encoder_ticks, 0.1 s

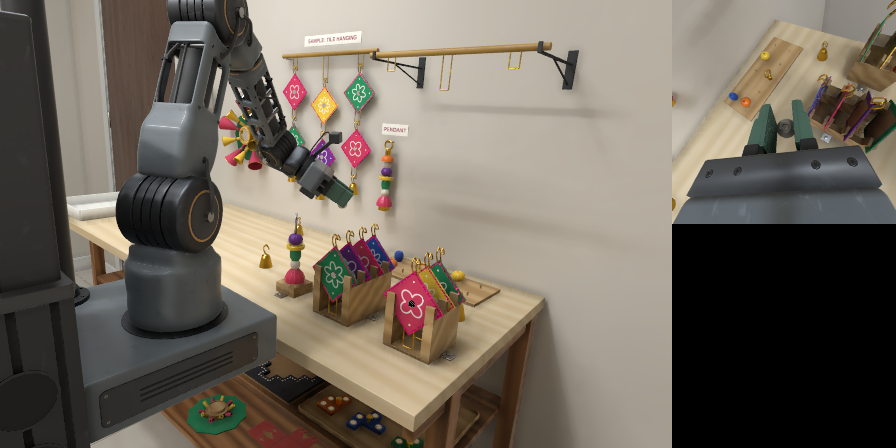R joints -27 14 123 105 -57 131, 491 45 222, 55 -63 -54, -77 -64 -3, 22. Torso joints 448. Base. Camera -228 -604 410, 71 66 -25, 69 -72 5
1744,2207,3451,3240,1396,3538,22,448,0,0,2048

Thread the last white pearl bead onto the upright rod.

1665,2129,3527,3277,1369,3539,0,448,0,0,2048
